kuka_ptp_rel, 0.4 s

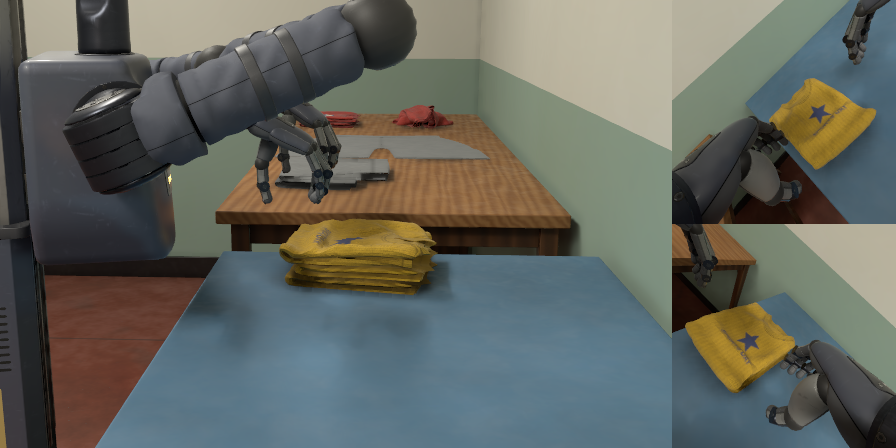R joints 113 6 -89 134 76 -97 129, 315 49 163, 1 8 -100, 100 1 2, 56, tips 15 11 124, 21 83 125, 4 82 125, -12 83 121, -27 84 110. L joints 102 94 -87 133 101 -63 7, 379 286 163, -5 -9 -99, -82 57 -1, 55, tips 14 -12 124, 21 -82 126, 4 -82 125, -13 -83 121, -28 -85 110. Torso joints 550. Base. Camera 97 -1288 438, 21 95 -23, 98 -21 0

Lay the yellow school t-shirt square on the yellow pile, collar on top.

R: PTP_REL {A1 2.15, A2 10.28, A3 3.99, A4 4.99, A5 5.40, A6 -0.72, A7 -5.66}
R: GRIP(69.8)
R: SET_thumb({thumb_x -0.4, thumb_y -5.9, thumb_z 0.1})
R: SET_index({index_x 0.0, index_y 5.0, index_z 0.1})
R: SET_middle({middle_x -0.1, middle_y 6.1, middle_z 0.0})
R: SET_ring({ring_x 0.0, ring_y 5.4, ring_z 0.1})
R: SET_little({little_x -0.1, little_y 3.6, little_z 0.0})
L: PTP_REL {A1 1.75, A2 -1.22, A3 2.77, A4 -6.17, A5 2.40, A6 -5.29, A7 -3.97}
L: GRIP(69.3)
L: SET_thumb({thumb_x 0.3, thumb_y 6.2, thumb_z 0.1})
L: SET_index({index_x 0.0, index_y -6.1, index_z 0.1})
L: SET_middle({middle_x 0.0, middle_y -6.0, middle_z 0.0})
L: SET_ring({ring_x 0.0, ring_y -6.1, ring_z 0.0})
L: SET_little({little_x -0.3, little_y -4.4, little_z -0.6})
